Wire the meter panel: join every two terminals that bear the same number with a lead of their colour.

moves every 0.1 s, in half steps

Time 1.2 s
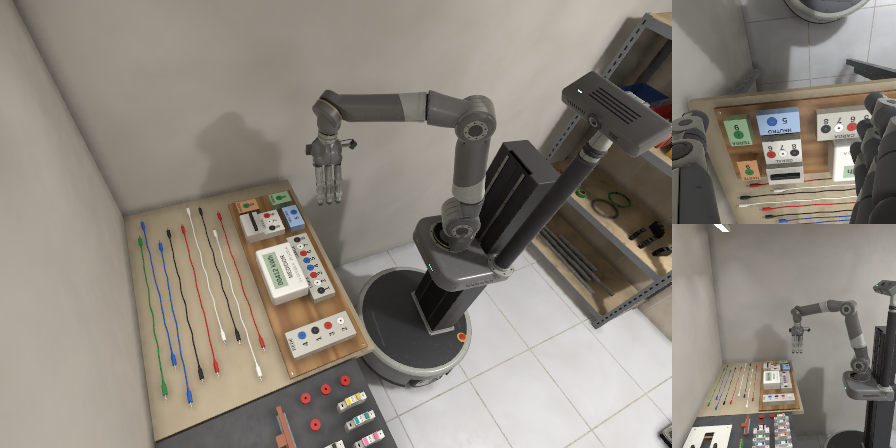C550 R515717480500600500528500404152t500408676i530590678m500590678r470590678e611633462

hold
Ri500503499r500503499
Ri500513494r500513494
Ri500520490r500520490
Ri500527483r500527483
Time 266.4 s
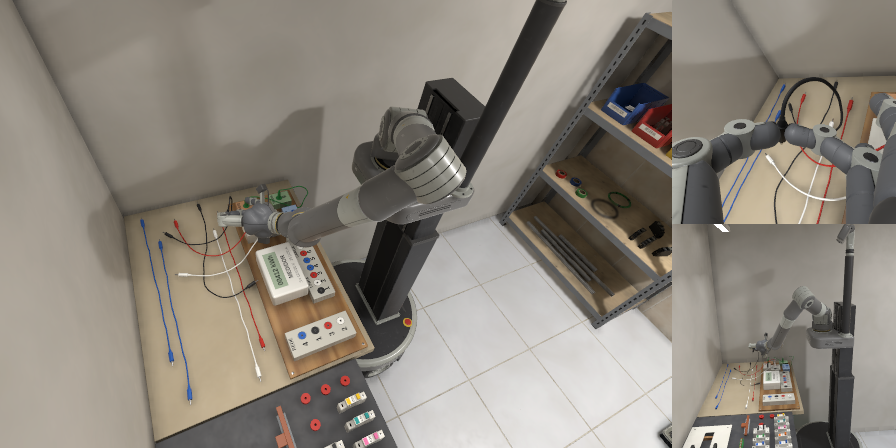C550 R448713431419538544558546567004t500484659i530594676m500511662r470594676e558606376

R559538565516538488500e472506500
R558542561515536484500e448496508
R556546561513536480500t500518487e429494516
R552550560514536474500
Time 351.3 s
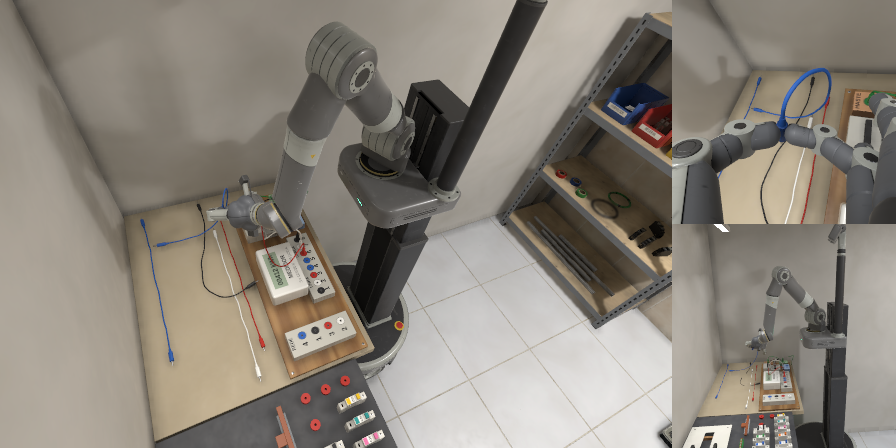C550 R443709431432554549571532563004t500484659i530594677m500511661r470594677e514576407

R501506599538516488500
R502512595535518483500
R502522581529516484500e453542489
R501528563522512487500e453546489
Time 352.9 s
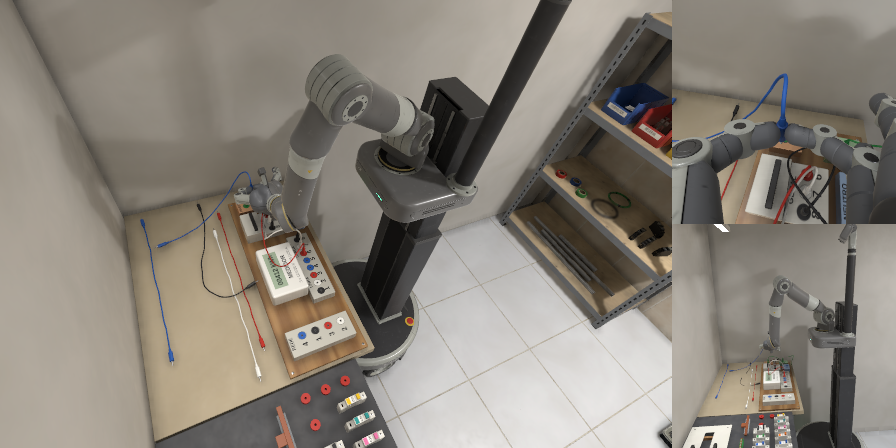C550 R461717465448543574582502557004t500484659i530594676m500511661r470594677e515591408

B444500501
B446500502
B453500502
B464500501
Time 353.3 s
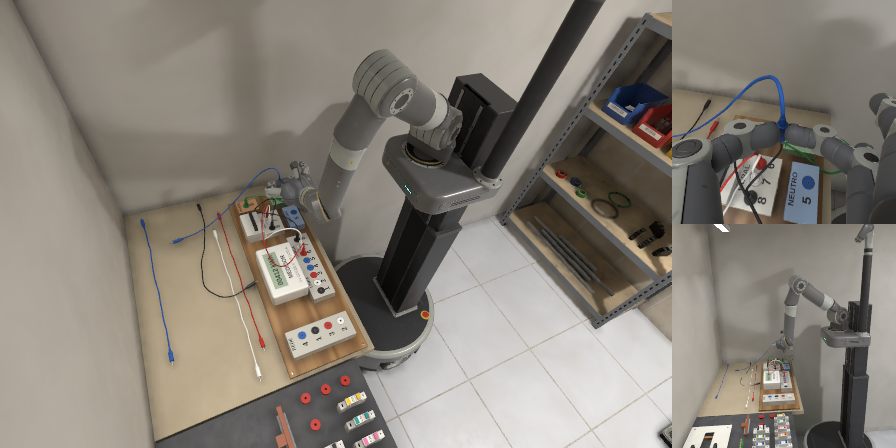C550 R480717474447543573582502557004t500484659i530594676m500511661r470594677e536591417

B478500500
B492500500
hold
hold
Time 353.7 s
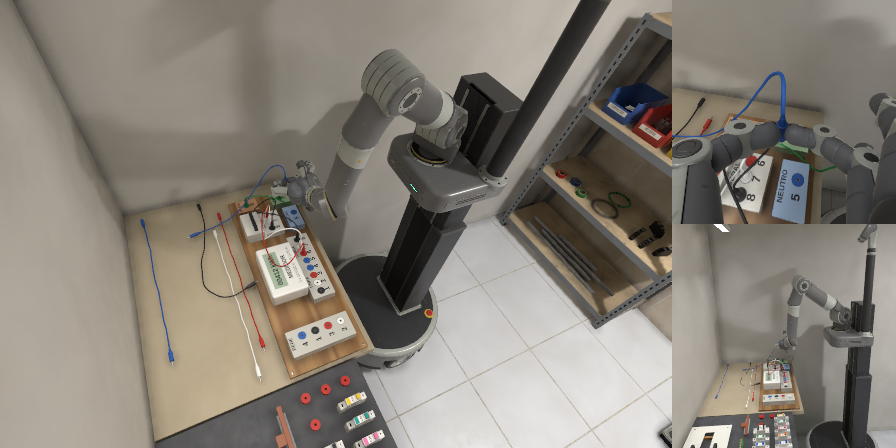C550 R485717476447543573582502558004t500484659i530594676m500511661r470594677e542591420

hold
hold
hold
hold
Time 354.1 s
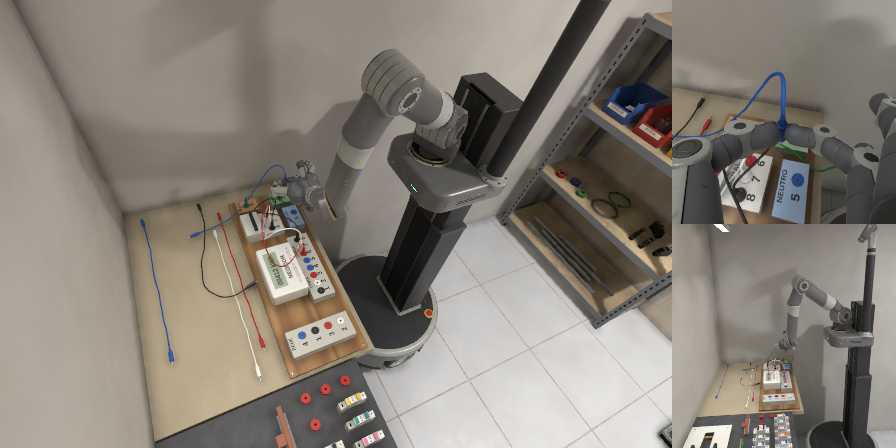C550 R485717476447543573582502558004t500484659i530594676m500511661r470594677e542591420

R509512506e502512498
R520528513e498526490
R526546516e487542478
R526560514
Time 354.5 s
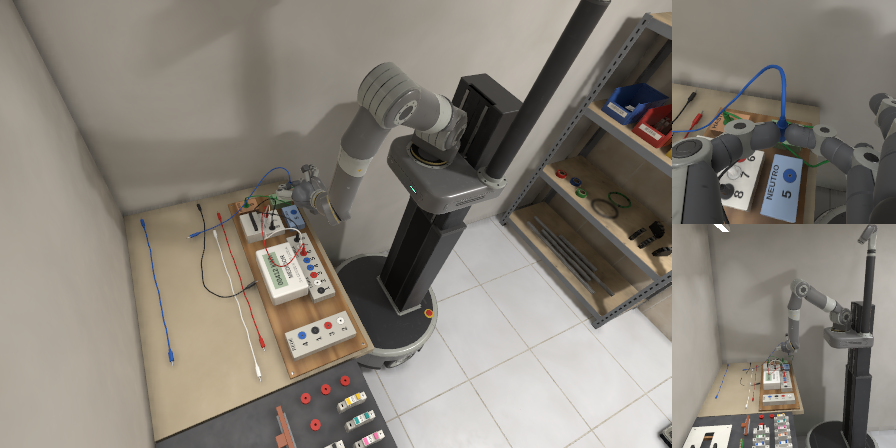C550 R489725478447543573582502557004t500484659i530594676m500511661r470594677e540596417

R520576511
R517582511500502500500t500511493m500483489r500501500
R511576506t500513492m500480487
R506564503500500498500t500514491m500478485e480564485
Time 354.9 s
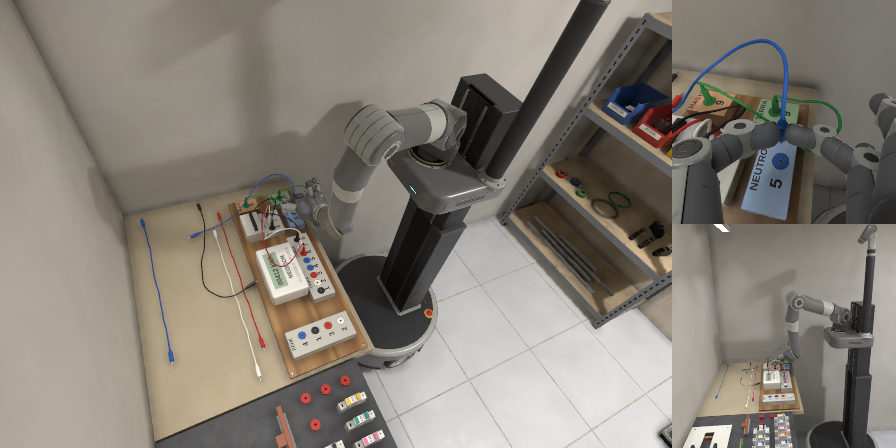C550 R492742480448543574582502557004t500484659i530594676m500511661r470595676e536614409

R504548503t500516489m500475483e483546495
R502534502m500476484r500499500
R500518498t500514491i500499500m500478486r500498500
Rt500510493i500497501m500484489r500497501
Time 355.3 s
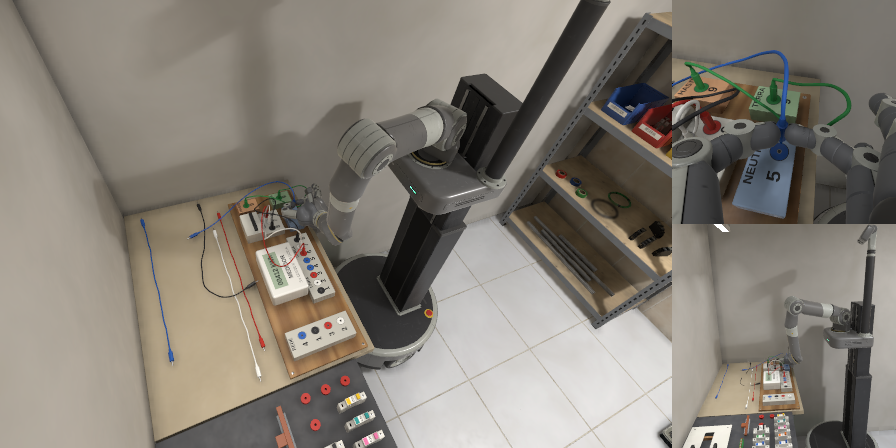C550 R492749480448543574582501557004t500484659i530593677m500511661r470593677e534623407

R500500500t500509494i500499501m500485491r500499501
hold
Ri500501500r500501499
hold
hold
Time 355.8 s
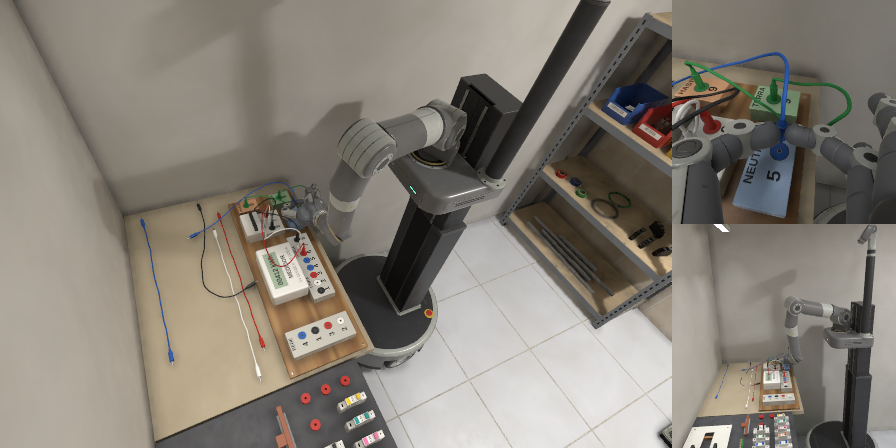C550 R492749480448543574582501557004t500484659i530593677m500511661r470593677e533622408

R502498500
hold
hold
hold
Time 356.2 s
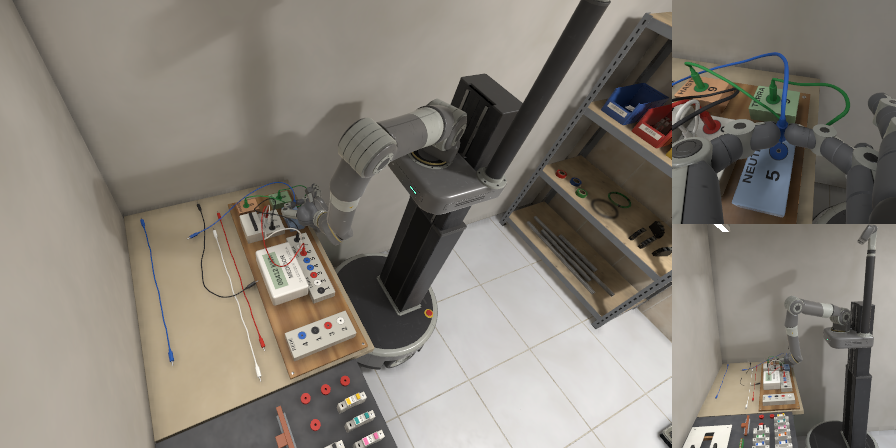C550 R493748480448543574582501557004t500484659i530593677m500511661r470594676e534622408

R499506494
R502512490
R501512492
R500508498
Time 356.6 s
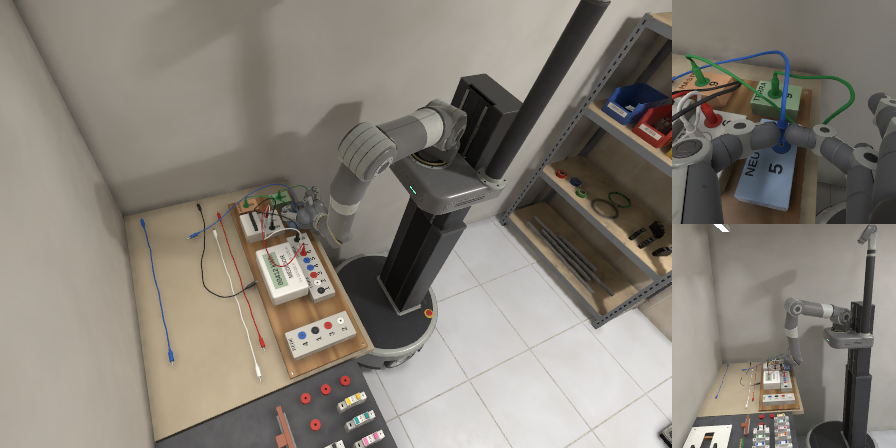C550 R493750479448543574582501557004t500484659i530593677m500511661r470594676e534624407

R500506500
R498506502
R498506502
R500504502
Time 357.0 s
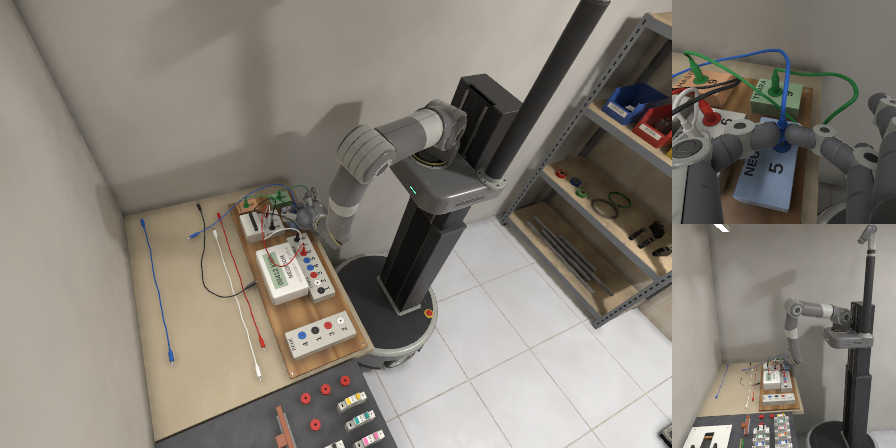C550 R492752479448543574582501557004t500484659i530593677m500511661r470594676e533626407

R500502502
R500502502
R500504500
R500504500
